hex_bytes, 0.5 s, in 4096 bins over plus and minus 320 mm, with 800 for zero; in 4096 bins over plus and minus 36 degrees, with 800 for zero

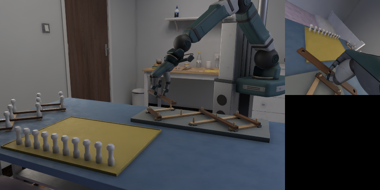R 72 220 993, 3 100 -8, -95 0 -32, 7, tips 15 30 124, 16 61 125, 7 44 66. Base. Camera 1127, 0 22 98, 100 1 0

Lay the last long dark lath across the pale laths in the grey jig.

7F968A82981183882EFFF800800800800800800800800800800800800
